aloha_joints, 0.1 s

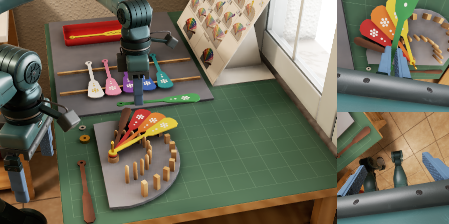R joints 108 45 -88 115 -72 98 -109, 386 -158 197, 0 0 -100, 0 -100 0, 110. L joints 100 49 -97 97 100 -83 64, 490 215 113, 4 -12 -99, 28 -95 13, 9. Torso joints 245. Base. Camera 715 -800 808, -12 81 -58, 99 15 0
[1.743, 0.852, -1.696, 1.694, 1.738, -1.448, 1.116, 0.08, 1.879, 0.781, -1.529, 2.001, -1.262, 1.710, -1.894, 1.00, 0.245, 0.000, 0.000, 0.000]

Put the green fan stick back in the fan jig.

[1.751, 0.787, -1.699, 1.735, 1.720, -1.405, 1.378, 0.00, 1.874, 0.783, -1.531, 2.005, -1.267, 1.705, -1.894, 1.00, 0.247, 0.000, 0.000, 0.000]
